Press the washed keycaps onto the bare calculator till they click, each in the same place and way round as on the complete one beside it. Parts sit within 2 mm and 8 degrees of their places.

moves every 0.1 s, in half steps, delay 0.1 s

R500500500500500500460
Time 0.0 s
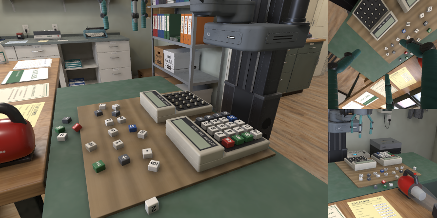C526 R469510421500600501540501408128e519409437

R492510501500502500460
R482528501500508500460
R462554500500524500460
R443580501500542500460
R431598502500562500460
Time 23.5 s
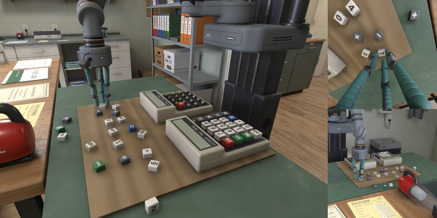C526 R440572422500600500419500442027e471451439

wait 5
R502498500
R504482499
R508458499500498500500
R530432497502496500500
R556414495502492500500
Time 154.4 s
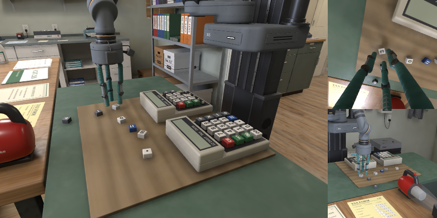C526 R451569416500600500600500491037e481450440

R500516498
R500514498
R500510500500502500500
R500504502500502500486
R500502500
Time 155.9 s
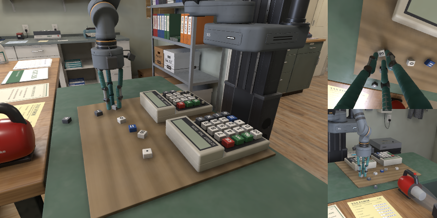C526 R451573416500600500599500490027e480453439

R513456502500492500500
R542436507500482498500
R575426514500470498500
R605440519500456500500
R622462524502448498500
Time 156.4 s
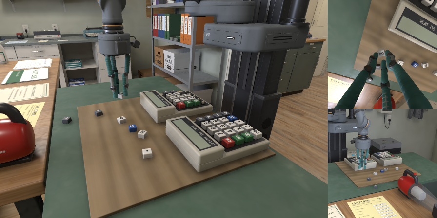C526 R460560418499600500600501503027e489441443

R628482525502444498500
R630492523502444498500
R630498525502444498500e574472508
R630504525502444498500e574482504
R619510522502448498500
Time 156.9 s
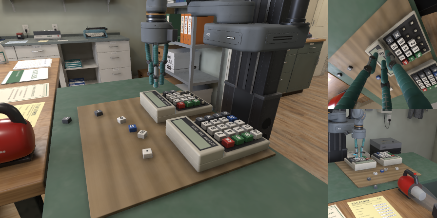C526 R494554424499600500585501552027e510428447

R600514517502454498500
R567518511501466496500
R536518506499478496500
R515512504500490498500
hold
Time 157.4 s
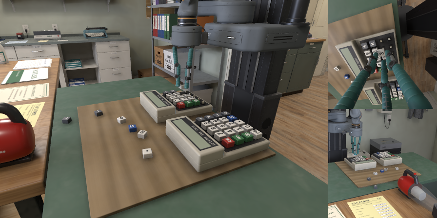C526 R517557428500600500560500580027e522427444

R502500500
hold
hold
hold
hold
R502512500500496500500
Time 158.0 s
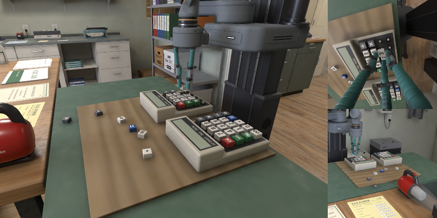C526 R517558428500600500560500580027e522427444

R502524500500494500500
R502526500
R500520500e503518493
R500512500e504514501
R500504502500500500510e506506509
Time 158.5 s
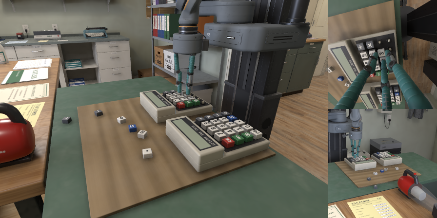C526 R518563428500600500558500582027e522431440

R500500500500500500505
hold
hold
hold
hold
R500498500
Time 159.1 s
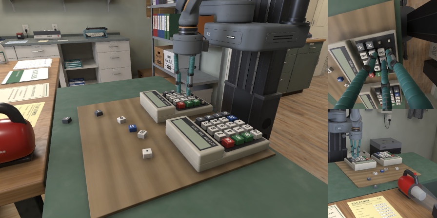C526 R518564428500600500558500582032e523432441

R500496500
R500498502500500500468
R498500502
R498500502
R498500502
